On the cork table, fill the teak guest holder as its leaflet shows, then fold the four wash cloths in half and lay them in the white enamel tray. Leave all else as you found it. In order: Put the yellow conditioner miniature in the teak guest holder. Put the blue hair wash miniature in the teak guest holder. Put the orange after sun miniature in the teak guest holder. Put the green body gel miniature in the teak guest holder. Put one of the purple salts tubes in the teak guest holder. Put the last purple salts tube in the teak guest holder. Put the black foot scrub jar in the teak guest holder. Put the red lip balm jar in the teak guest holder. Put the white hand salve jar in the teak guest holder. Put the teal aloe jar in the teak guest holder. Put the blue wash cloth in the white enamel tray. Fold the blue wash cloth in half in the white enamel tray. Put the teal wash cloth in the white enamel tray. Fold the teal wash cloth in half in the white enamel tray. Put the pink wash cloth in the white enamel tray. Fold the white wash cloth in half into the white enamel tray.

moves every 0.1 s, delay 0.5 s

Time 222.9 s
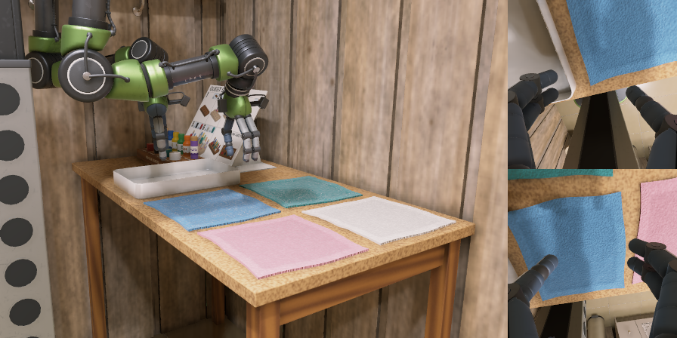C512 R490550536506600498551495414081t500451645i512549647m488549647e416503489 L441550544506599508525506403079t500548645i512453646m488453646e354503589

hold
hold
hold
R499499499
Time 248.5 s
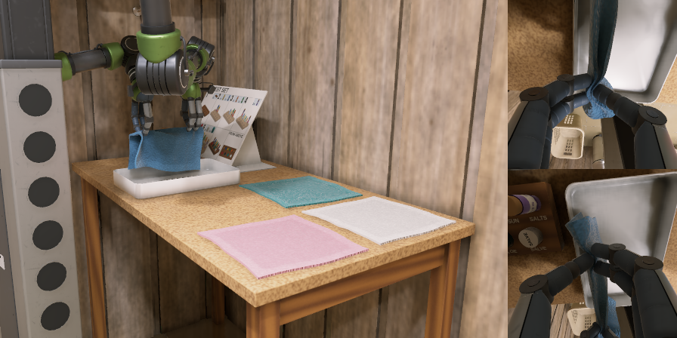C512 R449546619501600498557498418000t500493642i512507644m488507644e449502521 L418546597500600501558501418001t500509642i512491645m488491645e341498556

hold
hold
hold
hold
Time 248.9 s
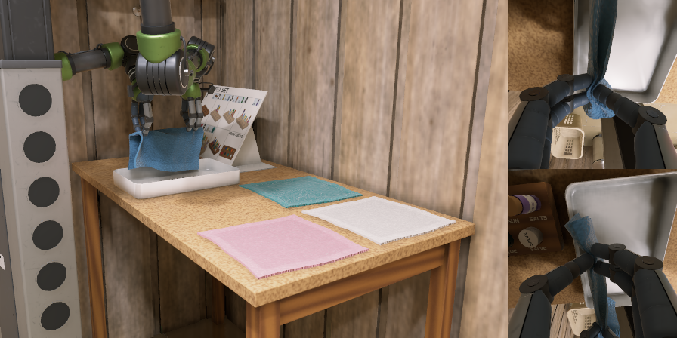C512 R449546619501600498557498418000t500493642i512507644m488507644e449502521 L418546597500600501558501418001t500509642i512491645m488491645e341498556

hold
hold
hold
hold
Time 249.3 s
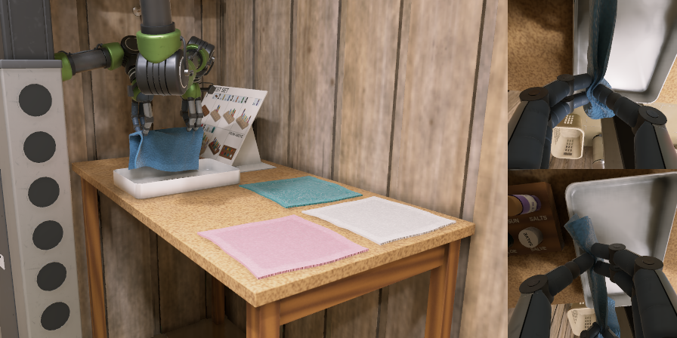C512 R449546619501600498557498418000t500493642i512507644m488507644e449502521 L418546597500600501558501418001t500509642i512491645m488491645e341498556

hold
hold
hold
hold
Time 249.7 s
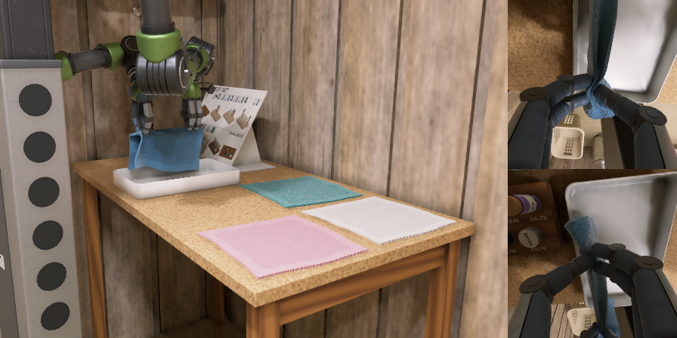C512 R449546619501600498557498418000t500493642i512507644m488507644e449502521 L418546597500600501558501418001t500509642i512491645m488491645e341498556

hold
hold
R499501499 L499501500
R499503500 L499503501
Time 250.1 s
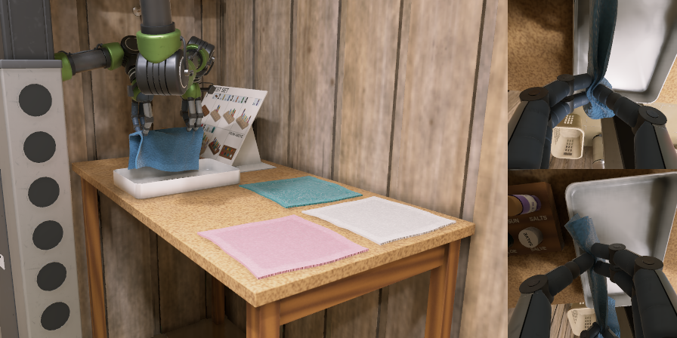C512 R449546619501600498557498418000t500493642i512507644m488507644e449502521 L418546597500600501558501418001t500509642i512491645m488491645e341498556

R499507501 L499507502
R499510502 L499511503500500501500
R497513505501500500500 L497513505
R496514507 L496513508
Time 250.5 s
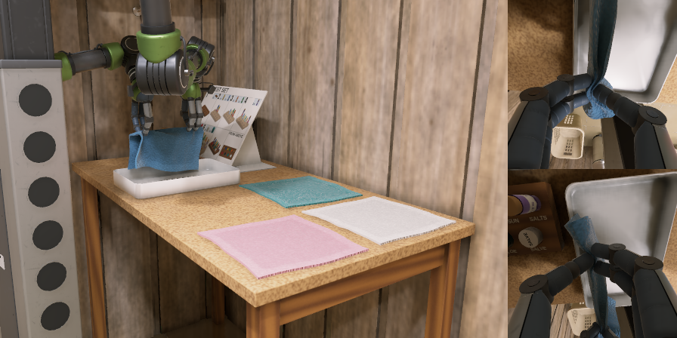C512 R449546619501600498557498418000t500493642i512507644m488507644e449502521 L418546597500600501558501418001t500509642i512491645m488491645e341498556

R496514506 L496514506
R498515502 L497515503501500500500
R500516497 L500517497
R503516493 L503516493
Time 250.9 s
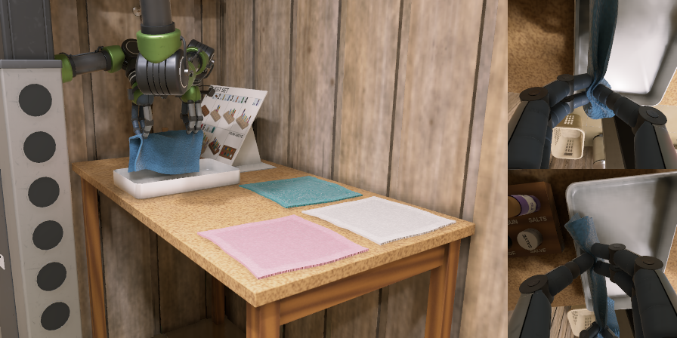C512 R448549620501600498557498418000t500493642i512507644m488507644e449502521 L417549598499600501558501418001t500509642i512491645m488491645e342498556

R506515490 L506515490
R508514488501500501500 L507513488501500500500
R509511486 L508511486501500501500
R509509485502500501500 L509510485502500501500
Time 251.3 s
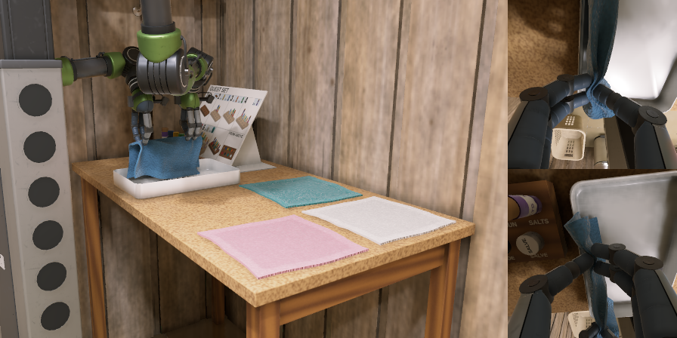C512 R447554622501600499557498418000t500493642i512507644m488507644e449502522 L416554600499600501558501418001t500509642i512491645m488491645e343498555

R509508484 L510509484
R509508484502500501500 L510508484502500500500
R509508484 L509508484
R510509484502500501500 L509508484501500501500m500516493
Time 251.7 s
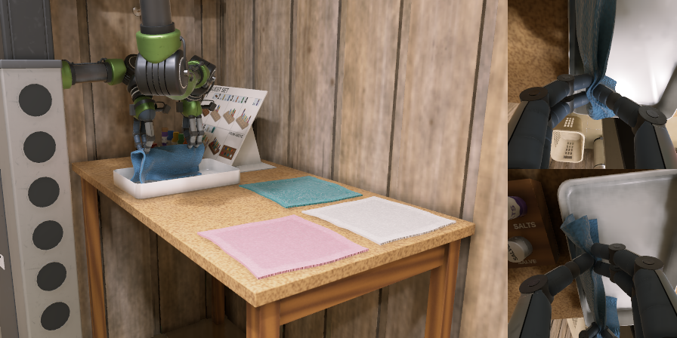C512 R449560619501600499557499418000t500493642i512507644m488507644e449502520 L418560597498600502558503418001t500509642i512491645m488491645e342498557

R510509484 L509509484501500501500
R510509484 L510509484
R509509485501500501500 L509509484501500500500
R509509485501500501500 L509509485501500500500
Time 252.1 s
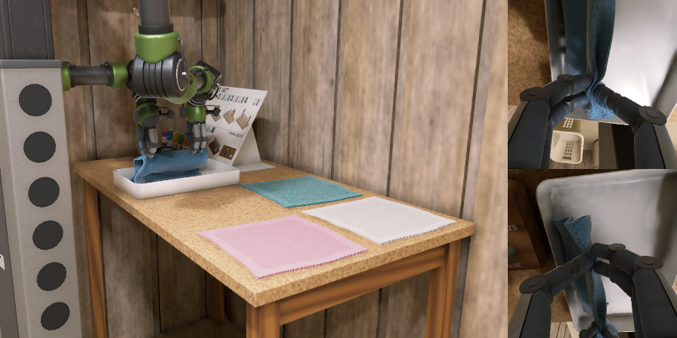C512 R453564614499600501557501418000t500493642i512507644m488507644e449503514 L422564592497600504558505418001t500509642i512491645m488491645e339498561

R509509485502500501500 L509509485501500501500
R509509485 L509509485501500501500
R509509484 L510509485
R510509485 L509510485
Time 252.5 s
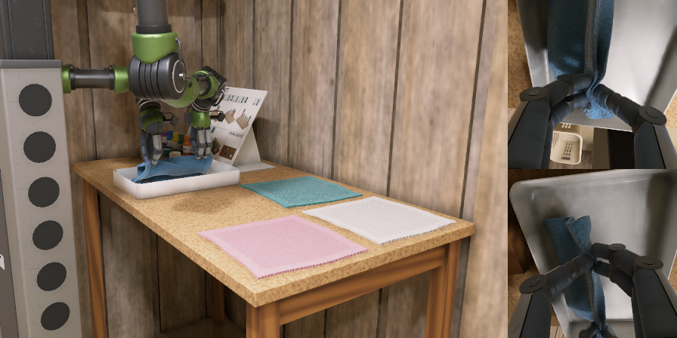C512 R456566609498600503557503418000t500493642i512507644m488507644e448504509 L425567587496600505558507419001t500509642i512491645m488491645e339499565

R509510485 L509510485
R509510486 L508510486
R506510490 L506510489
R503510493 L503510493
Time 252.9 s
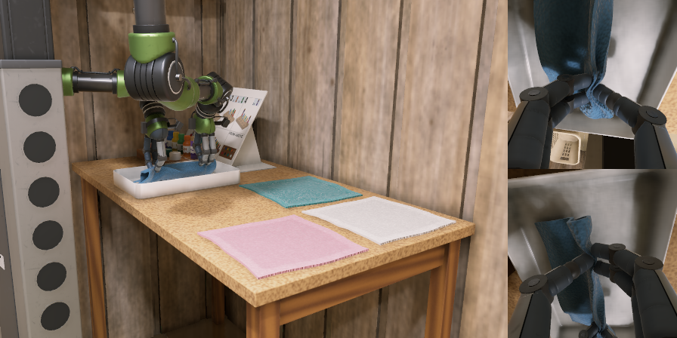C512 R460570604497600504557505418000t500493642i512507644m488507644e448504505 L429570582495600507558509419001t500509642i512491645m488491645e340500570

R501509497 L501508497
R500506499 L500505499
hold
hold
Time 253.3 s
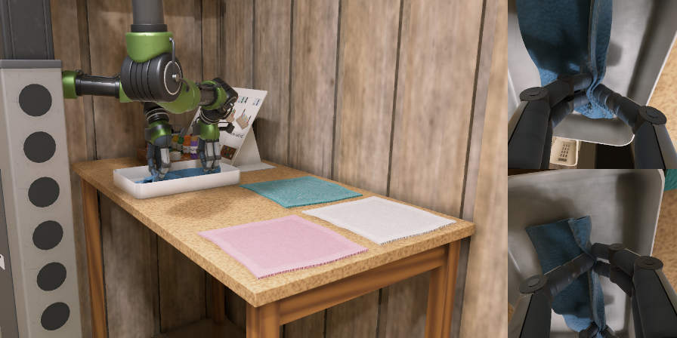C512 R464574599497600505557505418000t500493642i512507644m488507644e447504502 L433574577494600507557509419001t500509642i512491645m488491645e342501573

L499500499
hold
hold
hold
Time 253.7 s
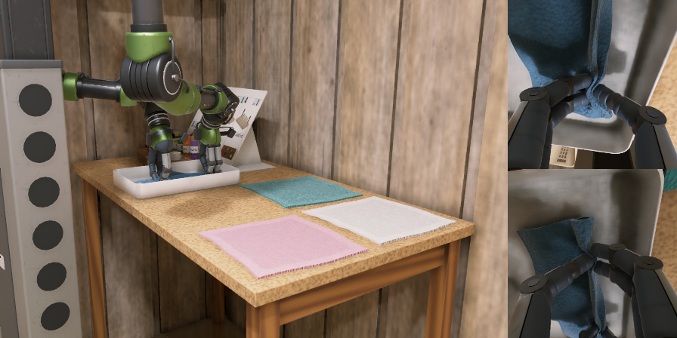C512 R465577598497600504557505418000t500493642i512507644m488507644e447504502 L433577576495600507558509419001t500509642i512491645m488491645e343501574

hold
L499500500
hold
hold
L499500499
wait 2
Rt500515492i500488495m500488495 Lt500484492i500513494m500513494
Rt500504498i500498499m500498499 Lt500495498i500503498m500504498
Rt500490503i500510502m500510502 Lt500508502i500492501m500492501
Rt500486503i500514502m500513502 Lt500513503i500489502m500488502
Rt500484503i500514502m500514502 Lt500514503i500488502m500488502
Rt500491502i500508501m500508501 Lt500509502i500493501m500493501
Rt500497501m500503501 Lt500503500i500497500
Ri500500501
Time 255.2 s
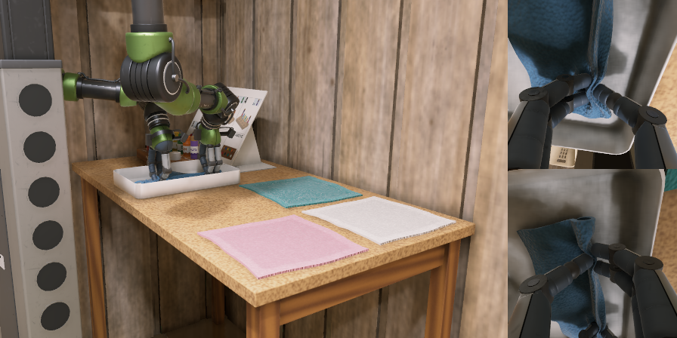C512 R464577598497600504557505418000t500492642i512508644m488508644e447504502 L433577576495600507558509419002t500509642i512490645m488490645e343501574

Rt500501500i500499500 Lt500499500
Ri500499500
R499499499
R499497499 L499497499
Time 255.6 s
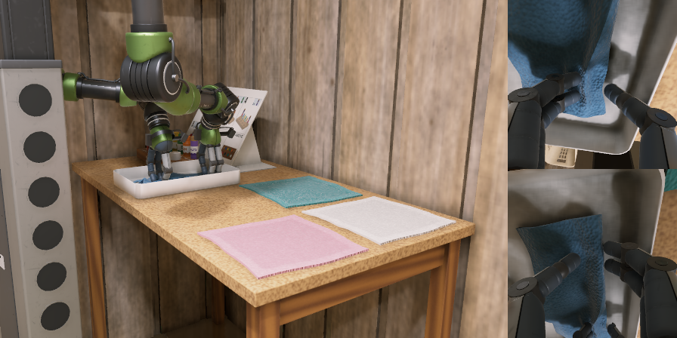C512 R464577598497600504557505418027t500478646i512521647m488522647e447504502 L433577576495600507558509419027t500522645i512479646m488479647e343501574

R500494499 L500494499
R500490499 L500489499
R500486498i500501500 L500486498500500499500t500501500
R500483498 L500483498
R500481497499500499500t500499500i500502500m500501500 L500481497499500499500i500499500m500499500
R501480498498500499500 L501480497498500499500t500501500
R502480498498500499500t500497500i500502500m500503500 L502480497498500499500t500502500i500497500m500498500
R503481499498500499500 L503481498498500499500i500498500m500498500
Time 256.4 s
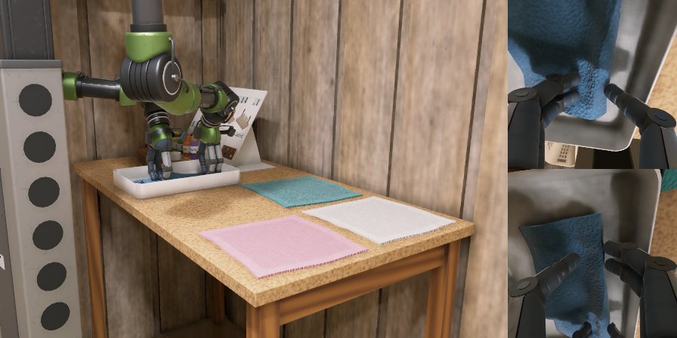C512 R464576598497600504557505418027t500478646i512521647m488521647e447504501 L433576576495600507557509419027t500522646i512479646m488478647e343501574

R504481499498500499500t500497500i500503500m500503500 L504481499t500503500i500497500m500497500
R505481499 L505481499499500499500
R506481499499500499500t500497500i500504500m500503500 L505481499499500499500t500503500i500497500m500496500
R505481499499500499500 L505481499499500499500i500497500
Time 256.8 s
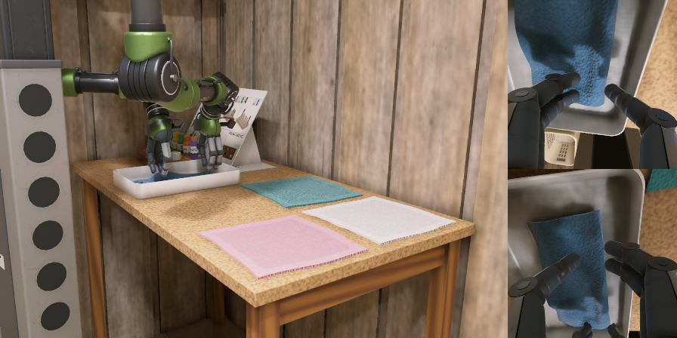C512 R465569597498600503557504418028t500477646i512522647m488522647e446504500 L434569575496600506558507419028t500523646i512478646m488478647e341500574

R505481499t500496500i500503500m500504500 L506481499499500499500t500504500i500496500m500496500
R506481499499500499500i500502500 L506481499t500503500
R506483499t500497500i500503500 L506483499499500499500t500503500i500497500m500497500
R505485499498500499500 L504485500
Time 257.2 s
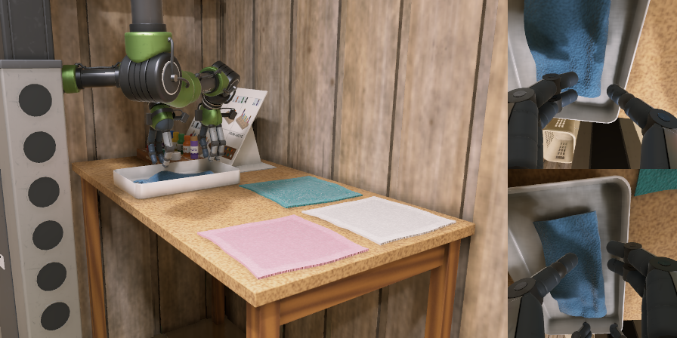C512 R466562597499600501557502418034t500474646i512525647m488525647e447504501 L435562575497600504558505418034t500526646i512475646m488475647e341500573

R503488499m500501500 L503489500
R502492499 L502492499
R501495500 L501496499
hold
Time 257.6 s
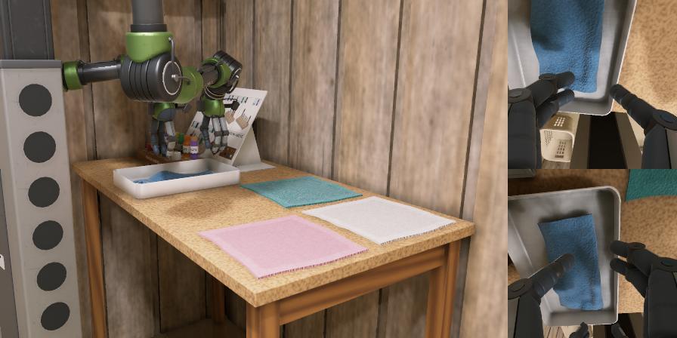C512 R469556597500600500557500418041t500470646i512528647m488528647e447504502 L437556575499600503558503418041t500530646i512471646m488471647e343501573

hold
hold
hold
hold
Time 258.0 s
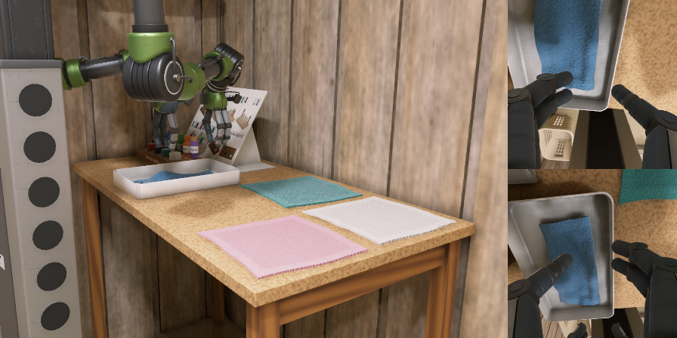C512 R470551597501600499557498418044t500469646i512530647m488530647e447504503 L439551575499600502558502418044t500531646i512470647m488470647e344501574

R498500499
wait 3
R498501499t500501500i500499500m500499500 L498501499499500500500t500498500i500503500m500503500
R497504500t500505499i500496499m500495499 L496504499t500495499m500504499
R495509500499499499500t500504500i500496500m500497500 L493509498498500499500t500497500m500504500
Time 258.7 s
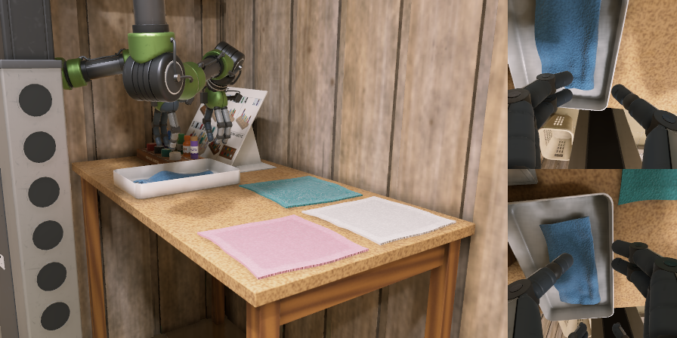C512 R470551597501600499557498418045t500469646i512530647m488530647e448504504 L439551575499600502558502418044t500531646i512470647m488470647e345501574

R494513501t500507499i500495499m500494499 L490514497t500494499i500504499m500505499
R492518502498499498500t500502500i500497500m500498500 L487518497498499498500t500488497i500510498m500510498
R491521503497499498500t500506499i500496499m500495499 L485521496497499498500t500499500i500501500m500501500
R491523502497499498500t500501500i500498500m500498500 L485523497497499498500t500495499i500504499m500505499
R491523502498499498500t500505499i500497499m500496499 L486524497497499498500t500504502i500499501m500498501
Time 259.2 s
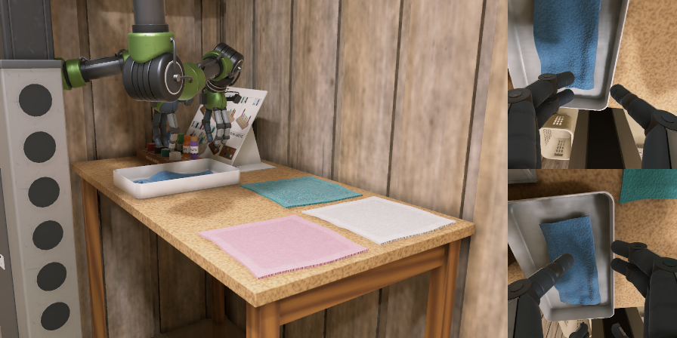C512 R470552597501600498557498418040t500471645i512529647m488528647e448504503 L438552575499600501558501418039t500528645i512472646m488472647e344501573

R493525501499499499500t500499501i500499501m500500501 L489525497498499498500
R495526500499499499500 L491526497
R497526499 L494527497
R498526499m500501500 L497526498
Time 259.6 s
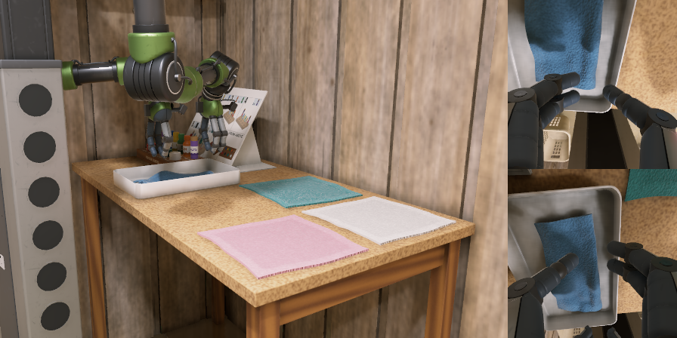C512 R467559598503600495559494419031t500476645i512524646m488524646e448504504 L434559574501600498558498419027t500522644i512477646m488478646e339500572

R499523499 L499523498
R499519499 L500519498
R499513499 L500513498
R499508498 L499508499
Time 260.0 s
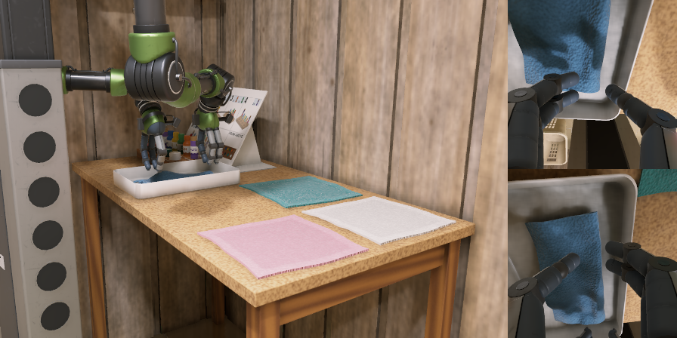C512 R465568598505600493559492420030t500477646i512523647m488523647e448504505 L430568573503600495559495419030t500524646i512477646m488477646e336498570

L499504499
R500501499
hold
hold
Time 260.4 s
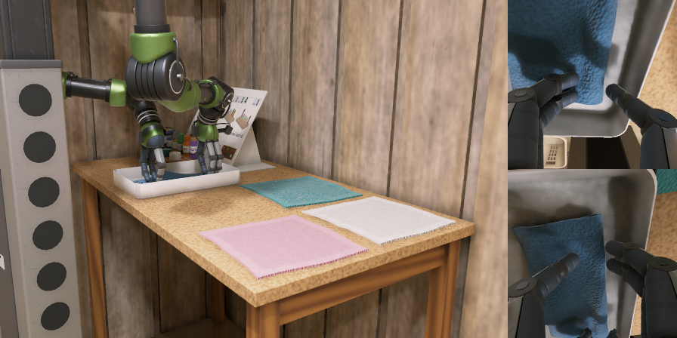C512 R465576598505600493560492420030t500476646i512523647m488523647e448504506 L430576572503600495559494420030t500524646i512477646m488477646e336499571

R499500499
Rt500501500i500499500m500499500 Lt500497500i500503500m500503500
R499500499501500501500t500506498i500495499m500495499 L500500499501500501500t500495499
R500500499502500501500t500511496i500491497m500491497 L500500499502500501500t500496500
R500501499503500502500t500516494i500487496m500487496 L500501500503500502500t500497499
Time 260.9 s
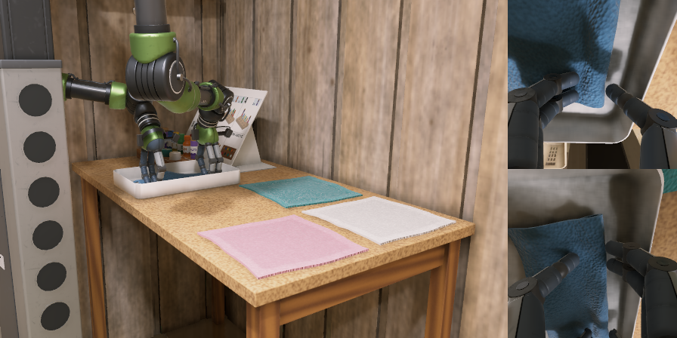C512 R464578598505600493560492420030t500476646i512523647m488524647e448504506 L430578572503600495559494419030t500524646i512477646m488477646e337499571

R500501499503500502500t500511496i500491497m500491497 L500501500503500502500t500492497i500506498m500506498
R500501499503500502500t500496503i500501502m500501502 L500501500503500502500t500486495i500511497m500511497
R500501499503501502500t500494503i500503502m500503502 L500501499503500502500t500486494i500512496m500512496
Rt500501500i500498500m500498500 Lt500490496m500509497
Rt500511496i500491497m500491497 Lt500494498i500506498m500507498
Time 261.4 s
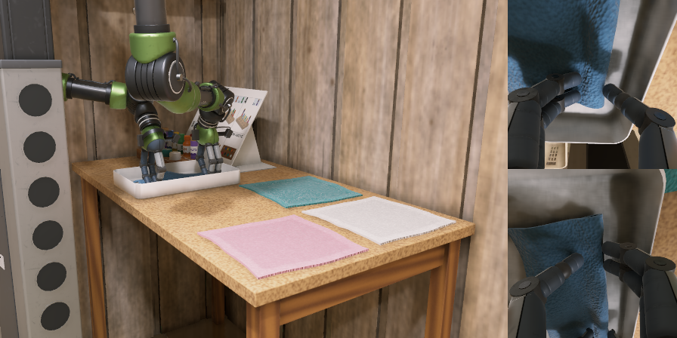C512 R464578598504600495560493420017t500484643i512517645m488518645e448504506 L430578572502600497559496419024t500520645i512479646m488480646e337499571

Lt500497500i500504500m500504500
Rt500508497i500493498 Lt500496500
Rt500506499i500495499m500495499 Lt500495499i500505499m500505499
Lt500493498i500506498m500506498
